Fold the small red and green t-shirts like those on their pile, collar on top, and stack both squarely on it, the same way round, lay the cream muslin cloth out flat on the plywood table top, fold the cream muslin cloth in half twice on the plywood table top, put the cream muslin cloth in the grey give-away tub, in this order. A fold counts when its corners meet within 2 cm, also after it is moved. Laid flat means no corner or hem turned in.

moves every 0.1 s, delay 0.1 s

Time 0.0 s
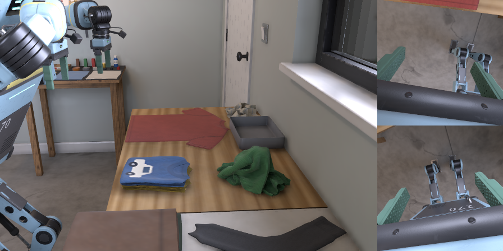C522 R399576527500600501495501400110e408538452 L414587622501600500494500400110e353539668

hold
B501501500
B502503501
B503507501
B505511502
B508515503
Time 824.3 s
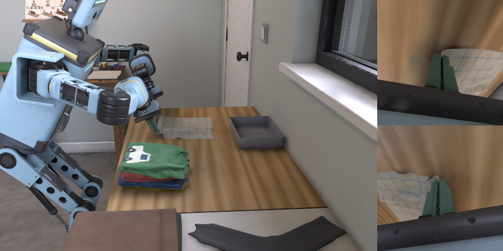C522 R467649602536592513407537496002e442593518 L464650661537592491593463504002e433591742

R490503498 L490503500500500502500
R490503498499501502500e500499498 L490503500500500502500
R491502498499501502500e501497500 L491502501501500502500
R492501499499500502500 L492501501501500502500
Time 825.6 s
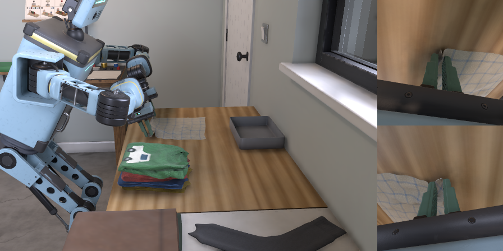C522 R460651601532594512406533496016e442593518 L457652661533594491594468505016e433592742

hold
hold
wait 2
R499500500 L499500500
R497500499500500501500 L497500500500500501500
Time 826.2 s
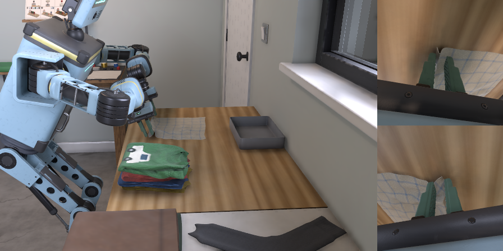C522 R460651601532594512406533496016e442593518 L457652661533594491594467504016e433592742

R495501499500500502500 L495501501500500502500
R493501499500500503500 L493501501500500503500e500496501
R492501499500500503500 L492501501500500503500
R492501498499500503500 L492501501500500503500
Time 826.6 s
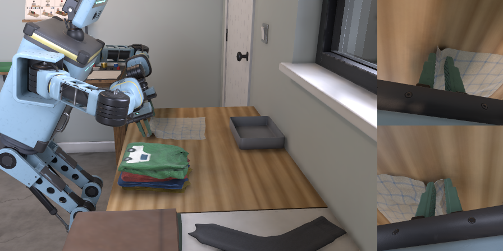C522 R457651601528595512404529496016e442593518 L454652661529595491596471504016e433591743

R491501497499500504500 L491501501500500504500
R490500497500500504500 L490500501500500504500
R490500497500500503500 L489500502500500503500
R490500498500500503500 L490500502500500503500
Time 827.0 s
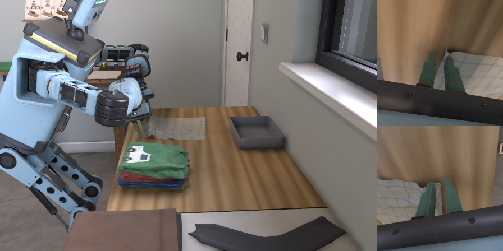C522 R453651600523597512403524495016e441593517 L450652662524597491597476504016e432591743

R490500498500500504500 L490500502500500504500
R492497497500500503500 L492497502500500503500
R494495497500500502500 L493494501500500502500
R495491498500500502500 L494491501500500502500
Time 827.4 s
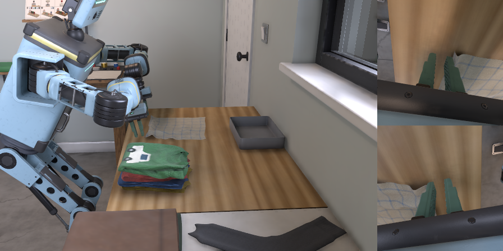C522 R449650599519597512402520496016e440593515 L447651662520597491598480505016e432590744

R496489498499500502500 L495490502500500502500
R497489498499500502500 L497489502500500502500
R498490498500500502500 L498489502
R499490498 L499490501500500501500
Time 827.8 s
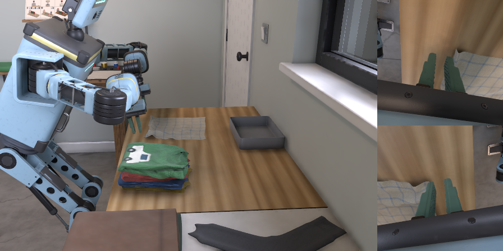C522 R448645598516598511402517496016e440590515 L445646663518598491598482505016e431588745

R500490498500500501503 L499491501500500501503
R500491499 L499491501500500502500
R500491499500500501500 L500491501
R499491499e500491499 L500491501
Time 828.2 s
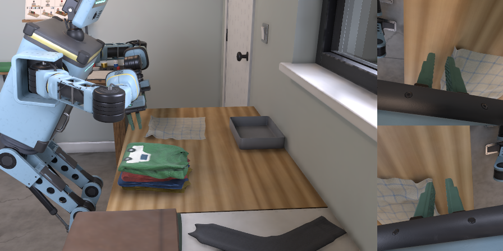C522 R448641597515598511401516496019e440588514 L445642664516598491599484505019e431586746

R499492499500500501500 L499491501500500501500
R500492499 L499492501
R500493499500500501500 L500493501
R500494499 L500494501e499493502
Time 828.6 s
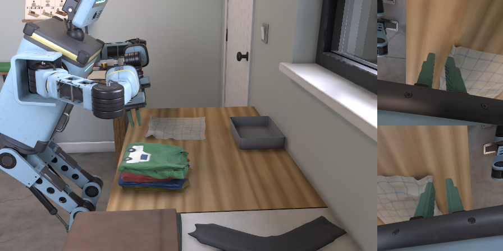C522 R448638597514598511401515495019e440585514 L445639664515598491599485505019e431584746

R500494499 L500494500500500501500
hold
L500499500
hold
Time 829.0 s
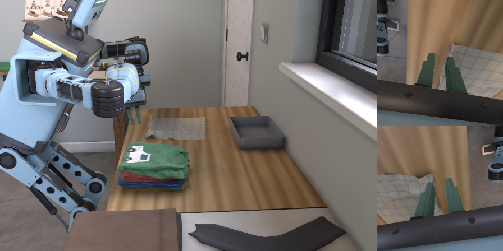C522 R448636597514598511401514496019e440584513 L445637664514599491599486505019e431582746

hold
B501500501
B509497510
B524493525
R503501500500500501500 B538490539
B544489545
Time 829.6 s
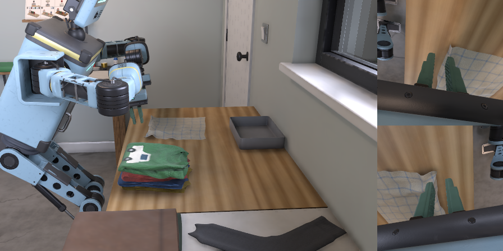C522 R458636601513598512402514489019e456584517 L450637668515598492598486511019e431582749

B539490541
B526494528
hold
hold
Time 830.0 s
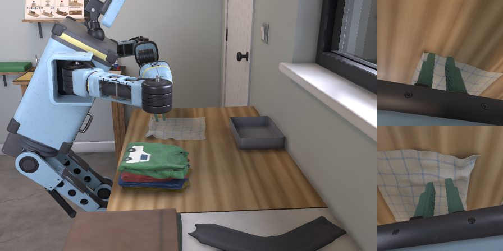C522 R473636608511599513403513480019e478584525 L460637674515599493597486520019e433582753

hold
hold
hold
hold
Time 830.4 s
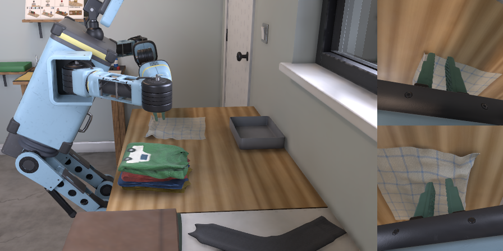C522 R472636608511598513403514481019e476584524 L458637674516599493597486519019e432582753

hold
R502499500499497500503 L503498499501504500503
R506498499499494500504 L507497499501507500504
R508497499498492500500 L509497498501509501500
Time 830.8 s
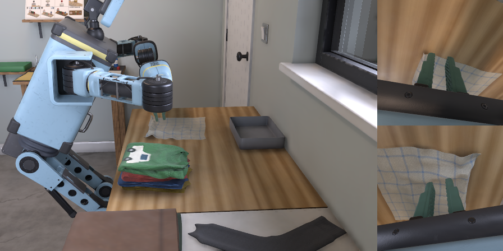C522 R472636608511599513403514478023e476584524 L459637674515599493598486516023e433581752

R508498499498492500500 L509497498502510501500
R509498500498491500500 L510497498502511500500
R509498500498491500504 L510497498502512500503
R510498500497490499500 L511497497502512501500
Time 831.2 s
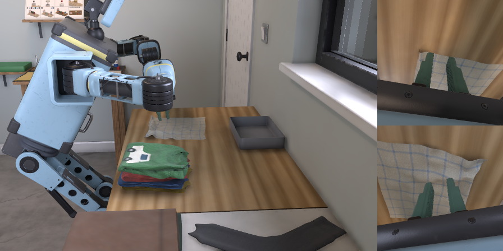C522 R476635607509599511407513465027e477583525 L464636673514599493599486500026e435581750

R511498499497489499500 L513497497502513501500
R511498499498489500500 L514497497502513500500
R511498499498489500504 L514497496502514500504
R512498499497488500500 L514498496502514501500
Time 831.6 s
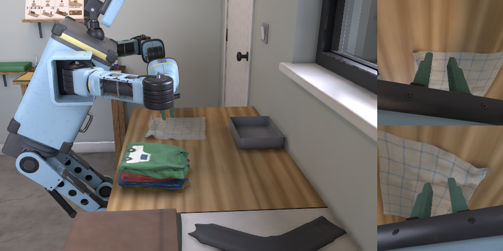C522 R481634607508599509414512450031e477582525 L469634672512599494597487480030e439580747

R512499500497488500503 L515498496503515501500e509494491
R513500500497488500500 L516498495503515500500
R513500500497487499500 L517499495502515500504
R513500499497487499500 L518500495502516501500
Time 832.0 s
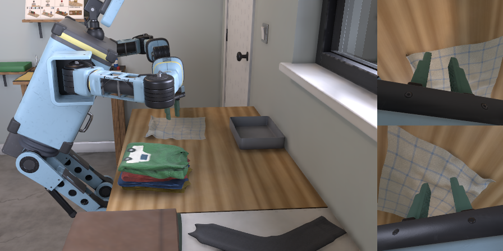C522 R486634607507600506425509435034e478582527 L476633670510599496590489459034e443578743

R513499500497487500505 L518499495503516501503
R514499500496487500500 L518499495503516501500
R514500500497487499500 L518499494503516500500
R513500500498487499500 L519500494502516500500
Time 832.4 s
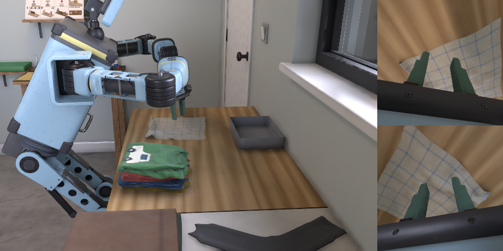C522 R492633607507600502439506421039e479581529 L484633667508600498578493438037e447578737

R513501500498487500503e502496505 L519500494502516501504
R514502500498487500500 L519500494502516501500
R514504501499487500500 L519501494502516500500
R513506502499487501500 L519503494501516500500
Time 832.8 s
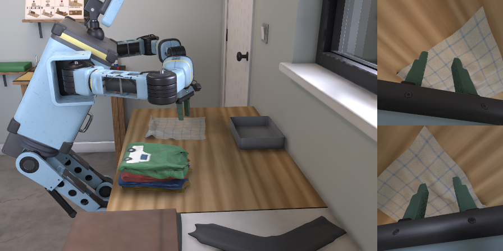C522 R498634606507600500456503410042e480581531 L492633665507600500561496421041e451578731

R512508502499487501503 L519506493501515501504
R512509502500488501500 L519508493501515501500
R512510502500489500500 L518510493500514500500
R511511502500489500500 L518512493500513500500
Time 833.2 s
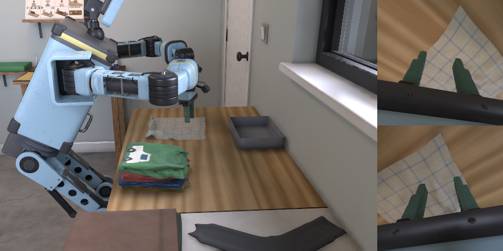C522 R503637607505600501473502404045e481583533 L501636662505600500541498409045e455580725

R510511503499489500503 L518513493500513501503
R511511502499490500500 L517514493500513501500
R511510502500490501500 L516514493500512500500
R509510502500491501500 L516513494501511500500
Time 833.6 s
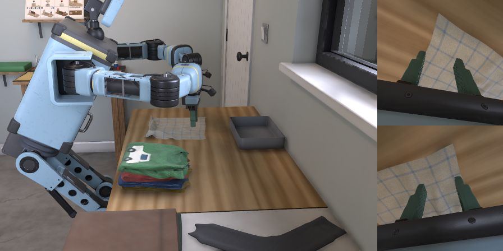C522 R509643608504600500491501400048e481585535 L509643659504600500520499402048e458583718

R508510503500491500500 L515512494501510500500
R508510502499492500500 L514511494500510500500
R507508501499493500503 L512510495500509500503
R504505501500496500500 L507506497
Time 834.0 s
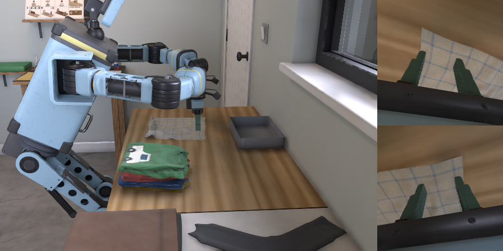C522 R512647609504600500502500400049e482587538 L514647657504600500507500400048e460586712

L502502499500501500500
hold
hold
hold
hold
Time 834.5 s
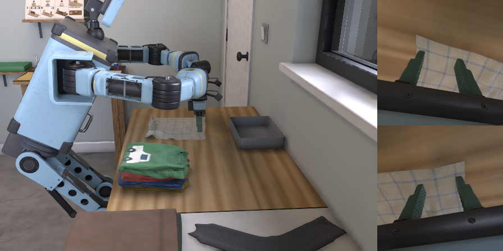C522 R512647609504600500504500400051e482587538 L515648656504600500505500400051e460586711

R500505500500500501500 L500505499500500501500
R500509500500500502500 L500510499500500502500
R500512500500500502500 L500512499500500502500
R500511500500500502500 L500510499500500502500
R500507500 L499507499
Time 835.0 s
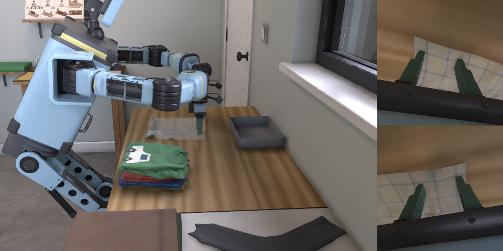C522 R512652609501600500504500400051e482589538 L515653656501600500504500400051e460589709

hold
hold
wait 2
R500501500 L500501500
R500502500 L500502500
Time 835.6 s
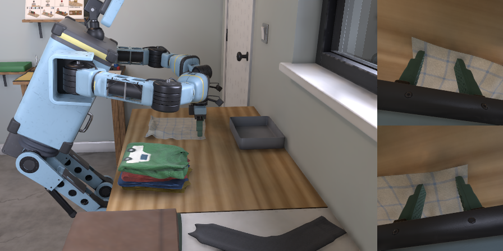C522 R512652609500600500505500400051e482590539 L515653656500600500504500400051e460589709

R500502500 L500502500
R500502500 L500502500
R500502500 L500502500
R500502500 L500502500
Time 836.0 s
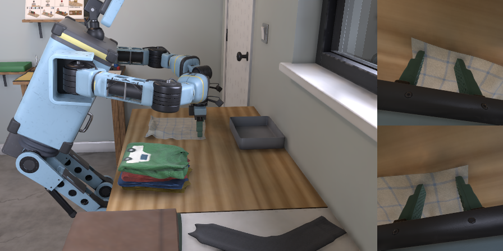C522 R512653609500600500505500400051e482590539 L515654656500600500504500400051e460589709

R500502500 L500502500
R500502500
R500502500 L500502500
R501502500 L501502500
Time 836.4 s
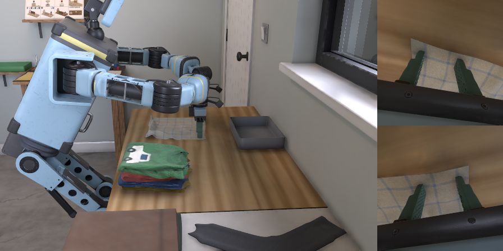C522 R512654609500600500505500400051e482591539 L515655656501600500504500400051e460590709

R503502500 L502502500
R505502500500500500497 L503502500
R506502500500500500496 L504502500
R507502500 L505502501500500500497
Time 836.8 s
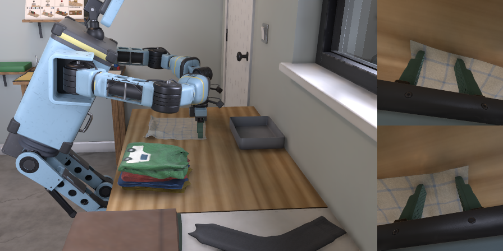C522 R514654609500600500505500400047e482591540 L516656656501600500504500400051e460590708

R508502500500500500503 L505503501
R509502500 L505502501
R509502500 L506502501
R509502500 L506502500
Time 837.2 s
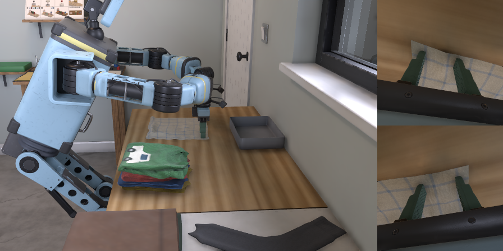C522 R517654609500600500505500400050e483591541 L518656656501600500504500400048e461590706

R509502499 L506502500
R509502499 L506502501500500501503
R509502500 L506502501
R509502500 L506502501
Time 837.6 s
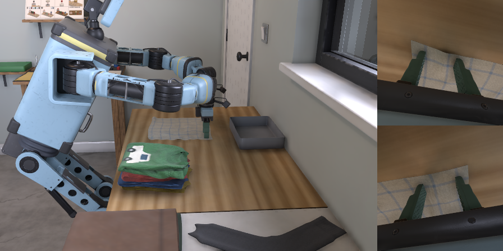C522 R520654609500600500505500400050e483591542 L521656656500600500504500400051e461590704

R509502500 L506502501499500500497
R508502500 L506502501
R507502500 L505502500
R507502500 L504502500
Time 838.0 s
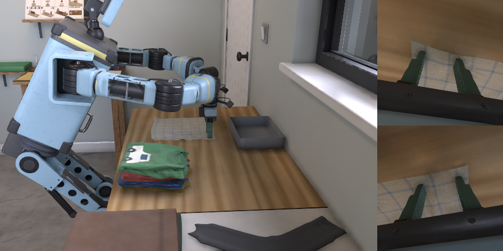C522 R523654609500600500505500400050e484591544 L523656656500600500504500400048e462590702

R506502500 L504502500
R505502500 L503502501
L502502500500500500503
hold
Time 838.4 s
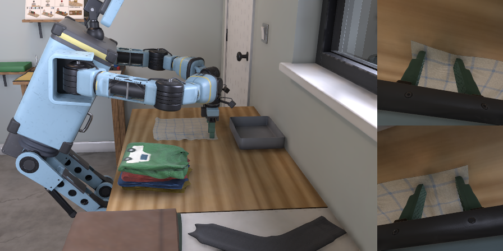C522 R526654609501600500505500400050e484591545 L524656657500600500505500400050e462590701

L501502500500500500497
hold
hold
hold
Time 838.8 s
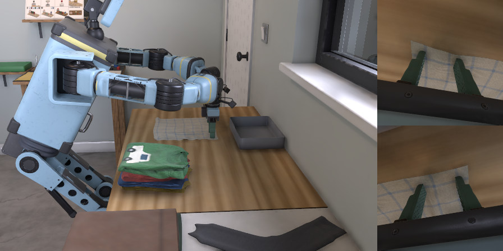C522 R526654609501600500505500400050e484591545 L524656656500600500505500400048e462590700

hold
R500496499 L500497501
R500491499501500501500 L500491501500500500503
R500486499 L500486501
R500485500 L498484501
R500484501 L496483503499500499500
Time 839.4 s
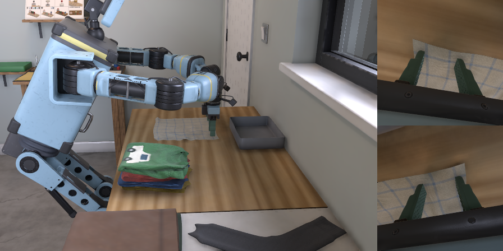C522 R526650608500600501505501400050e484588544 L524651657500600500505500400051e462588702

R500483502500500499497 L492482505499501499496
R500482505 L484480510
R501482508500500498500 L475479512501500500497
R501484510 L468483512501500499500
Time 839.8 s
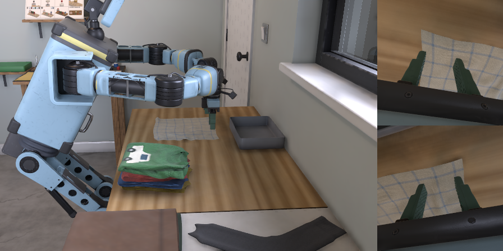C522 R526643610501600501505501400047e484585545 L519643660501600500504499400044e460583712

R500488512500500498495 L465488510
R500492515 L463493507500500499500
R501494517500500499497 L460497505500499499495
R500496520500500499500 L458499504
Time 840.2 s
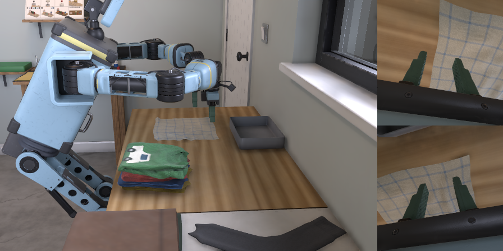C522 R526638616503600501504501400039e485583550 L503638663503600500504500400039e454581726

R499497523500500498497 L457499504500500500497
R499497525 L458499503500500499500
R500498526500500499500 L462500503501500499500
R500499527500500499500 L469501502
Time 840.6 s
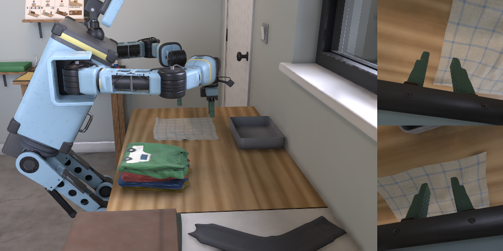C522 R526636626505600501504500400036e487582559 L485638665505600500505499400036e449581735

R499501529500500499497 L475502501500500500496
R498502531500500499500 L479504500
R498503533 L482506498e497500505
R499504533500500499500 L484507497
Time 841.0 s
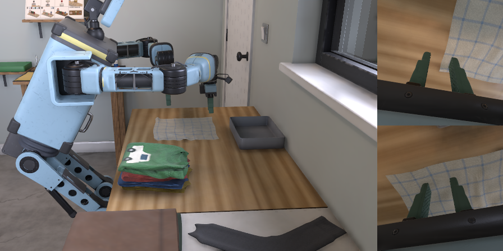C522 R526637639507600500504500400033e486583572 L474639665506600500505499400032e447582738

R499505532500500499497 L487507497
R498505529501500499500 L490507497
R498505526 L493507498500500500497
R499505523 L495507498
